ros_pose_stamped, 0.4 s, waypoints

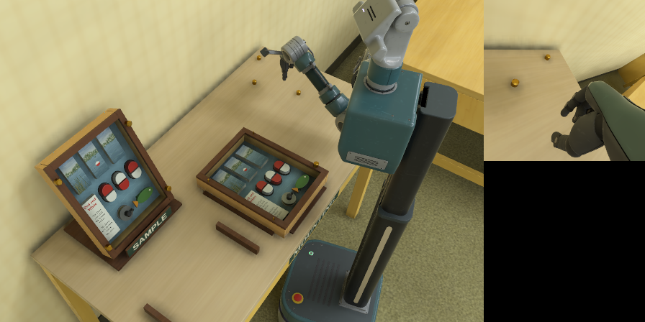R 403 -458 117, 0 0 -100, 35 -94 0, 16, tips 15 25 124, 15 69 126, 6 44 75, -10 40 66, -22 39 60. Base. Camera 70 946 1326, 22 -60 -77, -94 -34 0
pose: {position: {x: 0.4033, y: -0.4575, z: 0.1169}, orientation: {x: -0.984, y: -0.176, z: -0.002, w: 0.002}}
gripper: {position: 0.0159}
thumb: {thumb_x: 0.0150, thumb_y: 0.0253, thumb_z: 0.1245}
index: {index_x: 0.0152, index_y: 0.0687, index_z: 0.1257}
middle: {middle_x: 0.0058, middle_y: 0.0437, middle_z: 0.0747}
ring: {ring_x: -0.0104, ring_y: 0.0404, ring_z: 0.0661}
little: {little_x: -0.0218, little_y: 0.0389, little_z: 0.0595}
base: {forward: 0.0000, left: 0.0000, turn_left: 0.000}

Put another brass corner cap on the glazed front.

pose: {position: {x: 0.4037, y: -0.4574, z: 0.1168}, orientation: {x: -0.984, y: -0.176, z: -0.001, w: 0.002}}
gripper: {position: 0.0161}
thumb: {thumb_x: 0.0151, thumb_y: 0.0253, thumb_z: 0.1245}
index: {index_x: 0.0150, index_y: 0.0685, index_z: 0.1256}
middle: {middle_x: 0.0057, middle_y: 0.0439, middle_z: 0.0747}
ring: {ring_x: -0.0104, ring_y: 0.0405, ring_z: 0.0663}
little: {little_x: -0.0215, little_y: 0.0388, little_z: 0.0595}
base: {forward: 0.0243, left: -0.0668, turn_left: 0.039}
